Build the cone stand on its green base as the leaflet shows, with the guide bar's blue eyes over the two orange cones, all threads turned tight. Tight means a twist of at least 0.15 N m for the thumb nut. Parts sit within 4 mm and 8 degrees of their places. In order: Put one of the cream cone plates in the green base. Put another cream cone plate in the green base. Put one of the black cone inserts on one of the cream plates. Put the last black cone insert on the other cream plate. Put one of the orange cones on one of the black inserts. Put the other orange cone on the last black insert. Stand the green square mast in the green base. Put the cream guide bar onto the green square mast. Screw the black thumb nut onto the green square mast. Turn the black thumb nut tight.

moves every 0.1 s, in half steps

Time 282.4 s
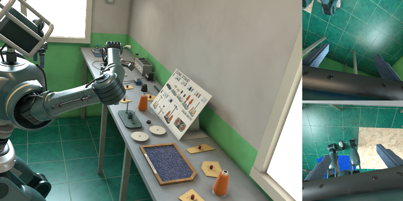C524 R473632543500600501558500418110e478590469 L362642647500600501442499582110e290602630

hold
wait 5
L503502503499500497500
L507506505497498497500e499516508
L510512506496496494500e501526513
L516516509493496491500e503536519
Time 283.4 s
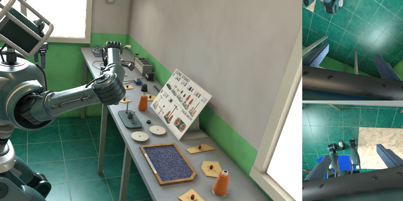C524 R473632543500600501558500418110e478590469 L363644648503600499441503581110e290605632

L522518511491496490500e506540522
L528522511491496490500e512548529
L537526510491496490500e518546531
L548526510490496487500e528550537
L555526509491498490500e538546541
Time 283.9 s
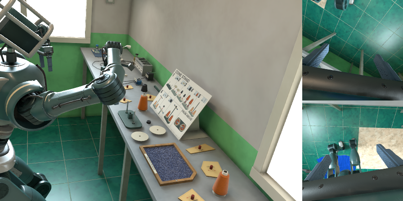C524 R473632543500600501558500418110e478590469 L371649650513599491439515578110e294617639

L559520509492502493500e547538545
L562520506e553530545
L568514503499504497500e560522543
Re499498502 L568510502502504501500e563510540
L568504503506504502500e568500536
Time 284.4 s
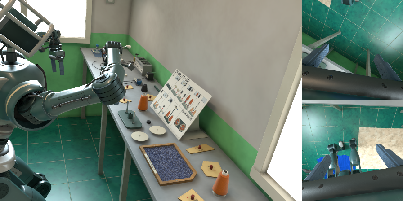C524 R473632543500600501558500418110e478589469 L388654652516598487442520579110e308624650

Re499500502 L567498505511504504500e568486534
L561496505512504507500e565474526
L549492507513502505500e551474518
L540490507515502506500e551470514
L534490507515500506500e541472510
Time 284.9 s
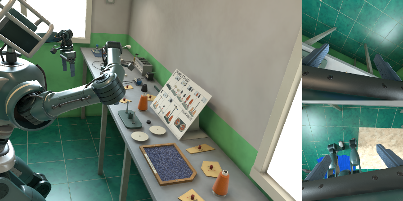C524 R473632543500600501558500418110e478590469 L402652653510599497443509582110e324619656

L527488507513500505500e530470506
L519490507509500504500e523476503
L510494506507500503500e514486501
L506496502e508494501
L502498501e500498500
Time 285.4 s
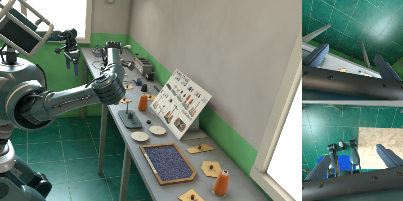C524 R473632543500600501558500418110e478589469 L406650655507600505443500582110e330613657

Le498498499
hold
hold
B501500500
B509503502
B521507505
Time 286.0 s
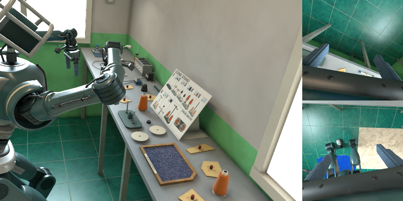C524 R473632544501600501558500418110e479589470 L407650655507600505443500582110e331613658

B534512507
B545515509
B553518511
B560521513
B562522514
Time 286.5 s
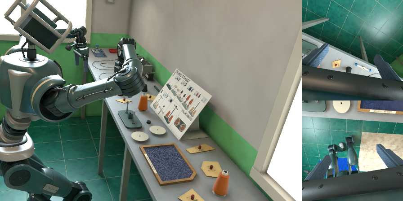C524 R487632568500600501561500420110e496589494 L417650677507600505440500580110e340613677

B561521514
B557519513
B550517511
B540514508
B528510506
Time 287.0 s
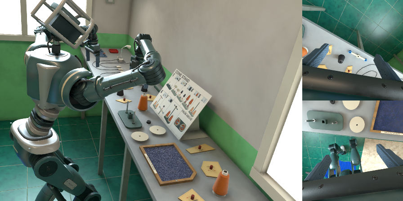C524 R503632598500600500564500423110e514589524 L428650704507600505436500577110e351613699

L499498497 B515505503
hold
hold
hold
hold
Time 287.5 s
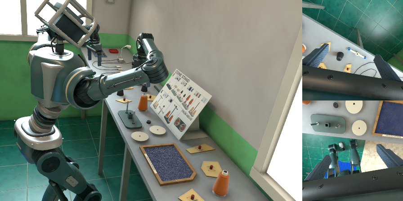C524 R504632601500600501564500423110e516589528 L429650707507600505436500577110e353613703

hold
hold
hold
R504538495
R510578491500502500500
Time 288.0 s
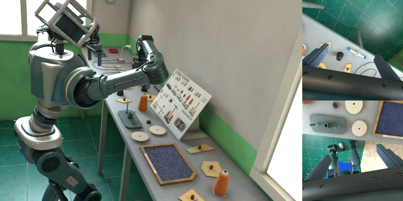C524 R505637601501600500564500423110e517591528 L429650707507600505436500577110e353613703

R514604486500504500500
R514608486500504500500e515542484
R513610488500504500500e512540486
R514612486499504502500e513542490
R514612486e513544490
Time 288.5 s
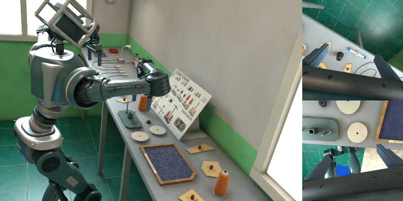C524 R509666597500600500561500421110e521602524 L429650707507600505436500577110e353613703

R514612486500504500500e512544496
R513610488e512544498
R513608488500504500500e510542502
R513596488502504501500e507536505
R511580489e506532502
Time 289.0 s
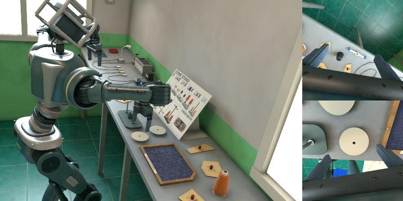C524 R513693594500600500559500419110e524613524 L429650707507600505436500577110e353613703

R507546494
R501518498
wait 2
R500498500
hold
R500498500
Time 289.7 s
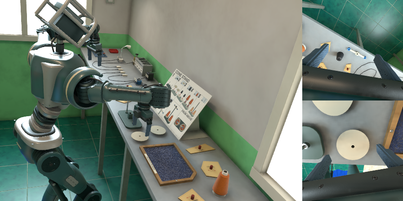C524 R513697594500600500559500419110e524616525 L429650707507600505436500577110e353613703

R500498500
hold
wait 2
R502528501498502499500
R503554499
R501560498
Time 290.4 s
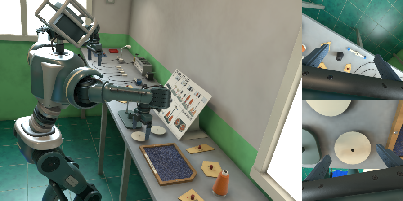C524 R514704594500600499558499418110e525618526 L429650707507600505436500577110e353613703

R500546500
R498526499
R500510500
hold
hold
R500498500500500500460
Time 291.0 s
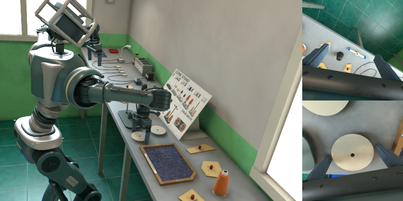C524 R514709594500600499558499418110e525621528 L429650707507600505436500577110e353613703

R500500500500500500460
R500500500500500500460
R500500500500500500460
R500500500500500500460
R500500500500500500490
R500500500500500500490
R500500500500500500490
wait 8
